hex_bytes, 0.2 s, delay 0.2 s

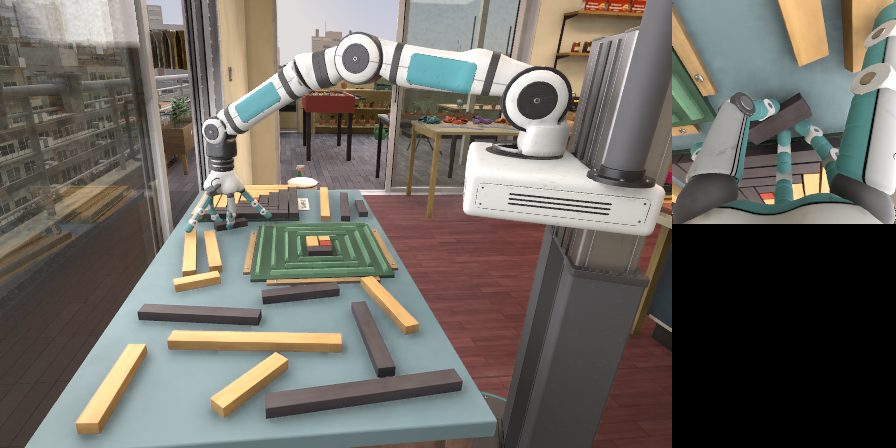R -292 406 1059, 0 100 1, -56 -1 83, 26, tips 0 -22 147, 112 -36 130, 12 17 147, -12 16 146, -110 -36 132. Base. Camera 424, 1 36 93, 100 -3 0

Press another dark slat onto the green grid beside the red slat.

8038027A8800800800F178007CF82B7DF80D81C82A8278267D582082082480581C800800800
